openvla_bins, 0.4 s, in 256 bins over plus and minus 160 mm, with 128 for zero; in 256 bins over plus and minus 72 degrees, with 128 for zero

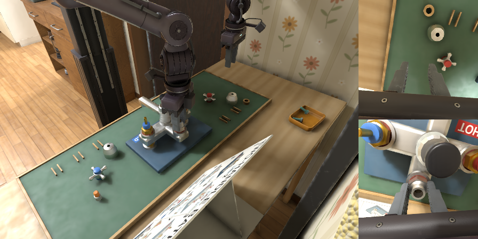R 0 11 696, 3 75 66, 43 -61 67, 29. L 195 -219 876, 3 75 66, -58 55 -60, 32. Base. Camera 580, -4 -75 -66

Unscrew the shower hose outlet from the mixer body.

128 128 128 125 64 72 0 128 128 128 128 128 128 75 128 128 128
